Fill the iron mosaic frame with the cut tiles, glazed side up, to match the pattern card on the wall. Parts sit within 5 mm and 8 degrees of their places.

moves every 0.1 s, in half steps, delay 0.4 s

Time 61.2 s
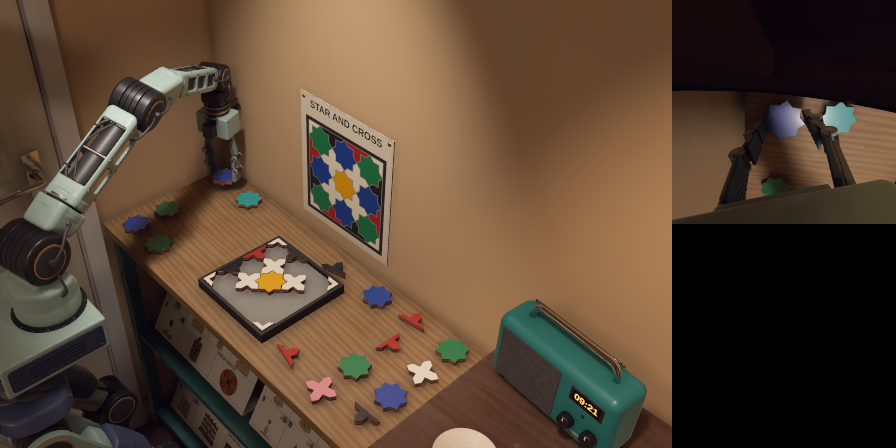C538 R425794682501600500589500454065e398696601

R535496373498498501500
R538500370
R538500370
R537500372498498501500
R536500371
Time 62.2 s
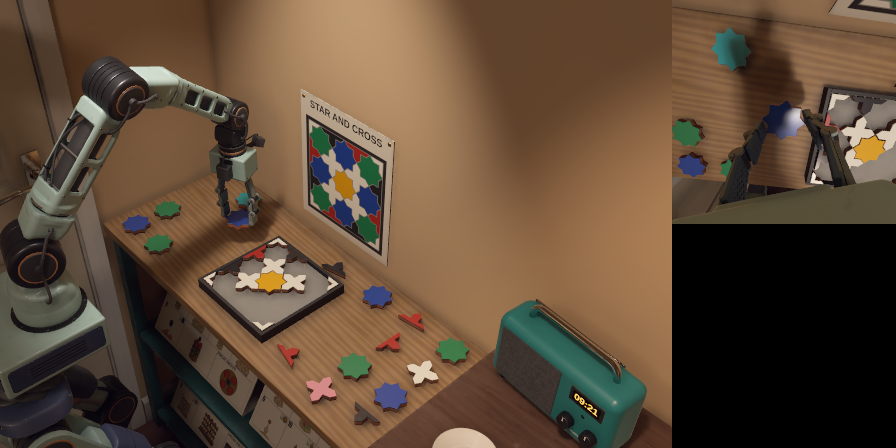C538 R443789621500600501590501456065e399667560

R513516461
R506512478498498501500
R502508492
hold
R500500500
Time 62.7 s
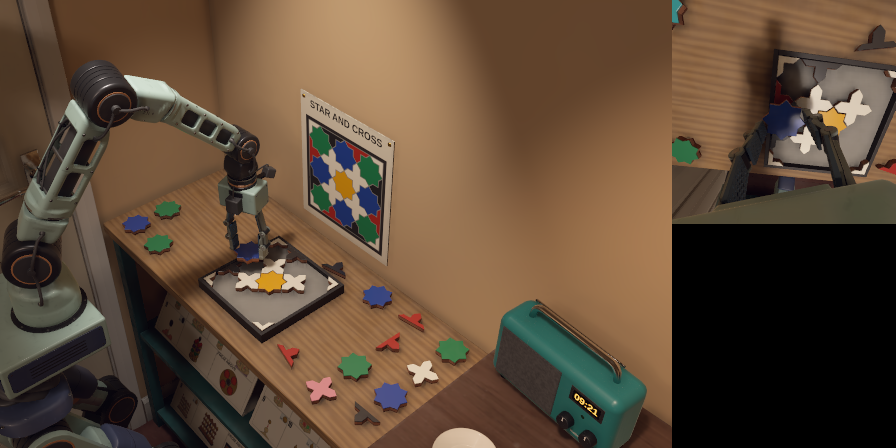C538 R450792597500600500590500456065e399665551

hold
hold
R502502499
R501506497
R501510497500498500500
R500514500
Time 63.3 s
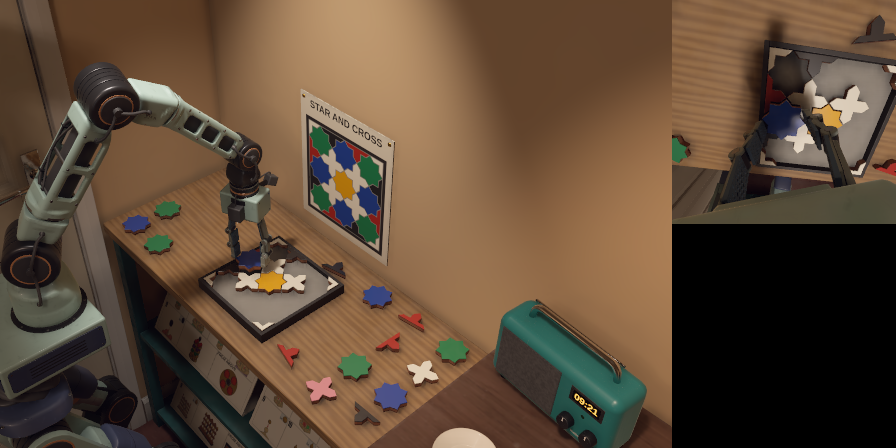C538 R450794595500600500590500457065e400666551

R500514500
R500510500
R500506500
R500504500
hold
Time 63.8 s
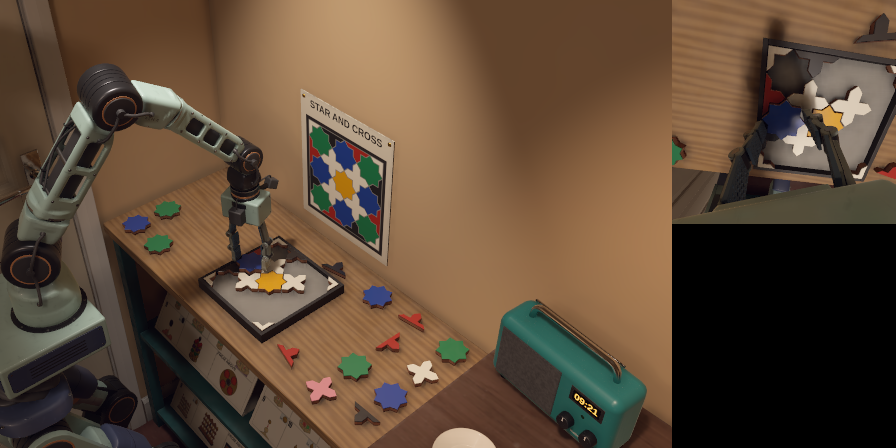C538 R450796595500600500591500458065e401667551

hold
hold
R500500500500500500510
R500500500500500500506
hold
hold
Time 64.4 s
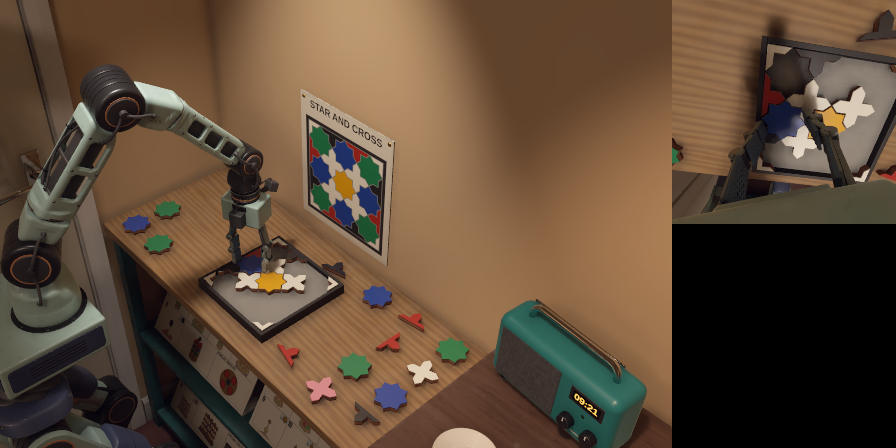C538 R450798595500600500591500458065e402667552

R497492504
R493480508
R482470517500496500500
R468464529500494500500
R454470546500490500500
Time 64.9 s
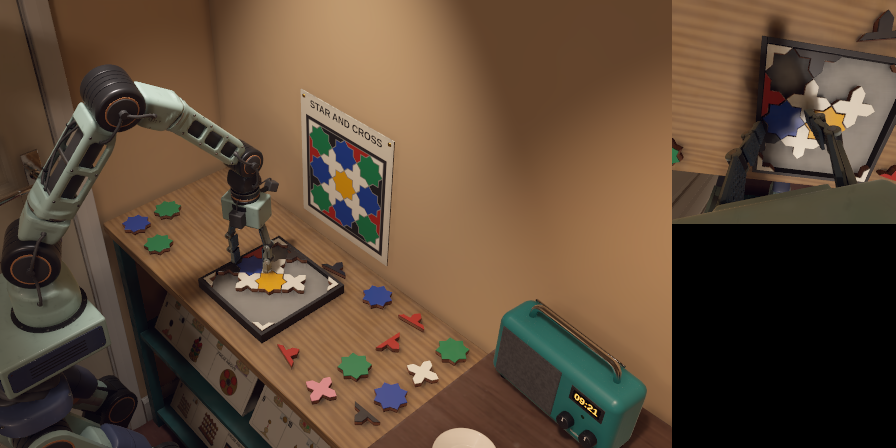C538 R450798595500600500591500458071e402667552

R438486562500486500500e481492515
R426498573500482500503
R419500581500482500500
R415500586500480500500
R413500587500480500500
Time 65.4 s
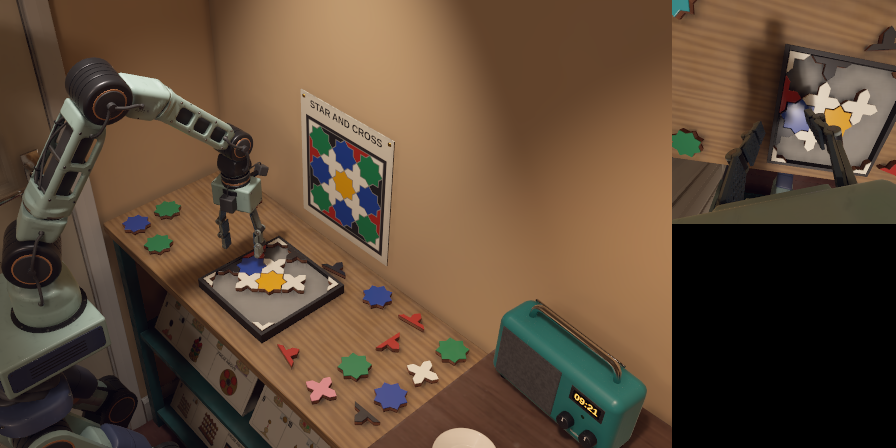C538 R444790602500600500593500462071e396664553

R413502587501480502500
R415502586501480502500
R418504584500482500503
R416508583500482500500
R425512575501482502500
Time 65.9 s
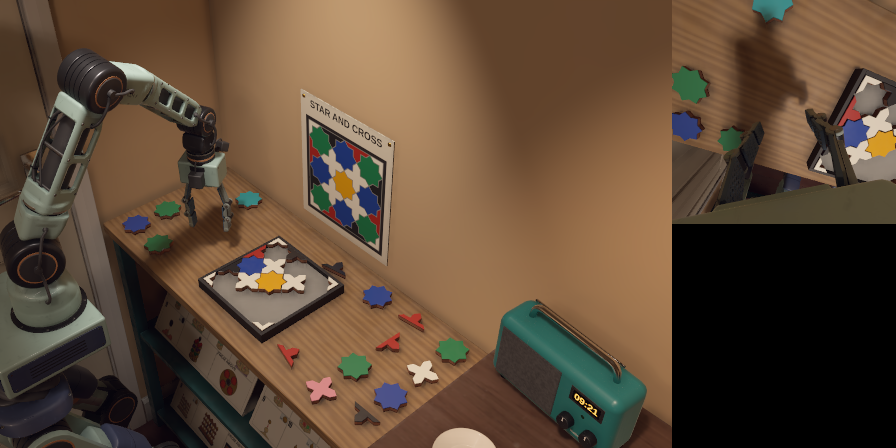C538 R421790624500600500598499479074e391664562

R435516565503486501500
R454518548503490501500
R467518532
R481514520
R491510509502498499500
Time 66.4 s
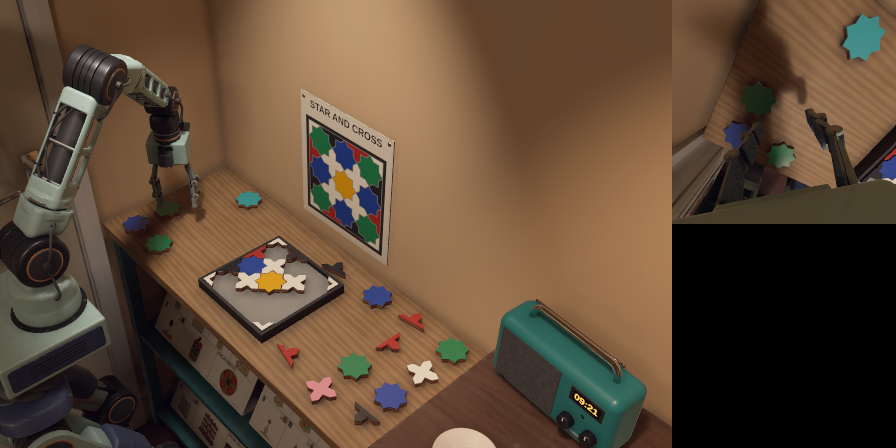C538 R398792647500600499600500497074e389669576

hold
R500502500
hold
hold
R500510500
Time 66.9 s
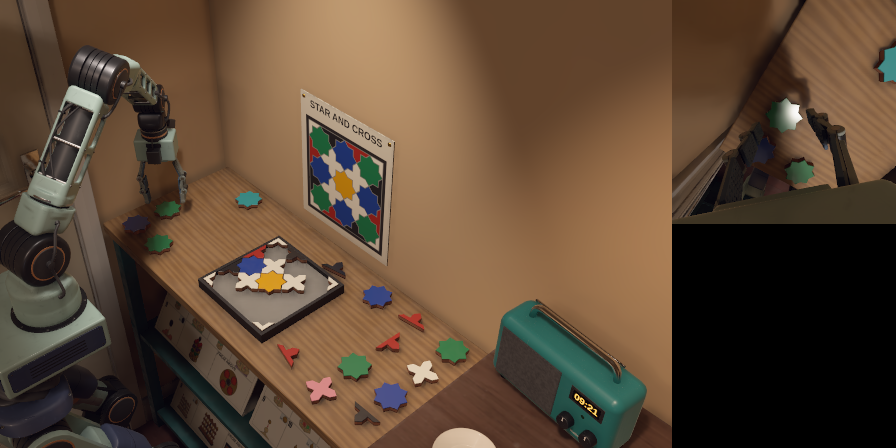C538 R390796655501600500600499503077e388673584

R500520500
R500526500
R500524500
R499518498
R500510500
